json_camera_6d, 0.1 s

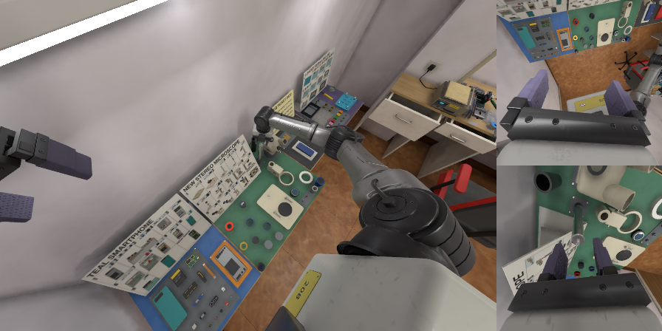R 72 -131 879, 0 46 89, 98 17 -9, 44. L -277 30 230, 27 39 88, 82 -57 0, 94. Base. Camera 971, 0 -46 -89
{"right": {"position": [0.072, -0.131, 0.879], "rotation": [0.195, -0.872, 0.450, 0.981, 0.172, -0.093], "gripper": 0.044}, "left": {"position": [-0.277, 0.030, 0.230], "rotation": [-0.499, -0.724, 0.476, 0.823, -0.569, -0.003], "gripper": 0.094}, "base": [0.000, 0.000, 0.000]}

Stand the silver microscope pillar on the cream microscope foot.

{"right": {"position": [0.072, -0.131, 0.881], "rotation": [0.193, -0.874, 0.446, 0.981, 0.170, -0.092], "gripper": 0.044}, "left": {"position": [-0.277, 0.030, 0.230], "rotation": [-0.499, -0.724, 0.476, 0.822, -0.569, -0.003], "gripper": 0.094}, "base": [0.000, 0.000, 0.000]}
